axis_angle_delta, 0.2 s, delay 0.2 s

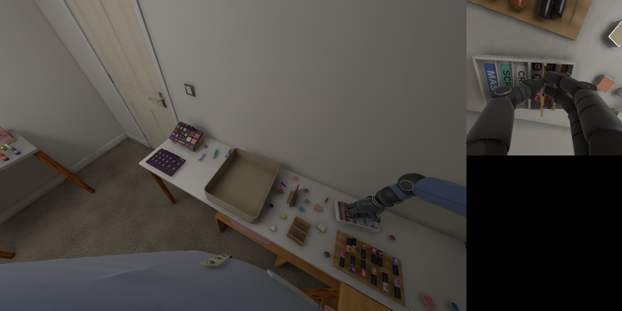R 654 -527 65, 1 5 -100, -5 100 5, 0, tips 0 -11 176, 15 10 178, -15 10 178. Base. Camera 130 15 967, 61 22 -76, 33 -95 -1

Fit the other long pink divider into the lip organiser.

position: -0.1 0.0 -0.6; rotation: -0.73 0.65 -0.21 0.1; thumb: 0.0 1.1 -0.5; index: 0.0 -0.8 -0.3; middle: 0.0 -0.8 -0.3
base: 0.0 0.0 0.0
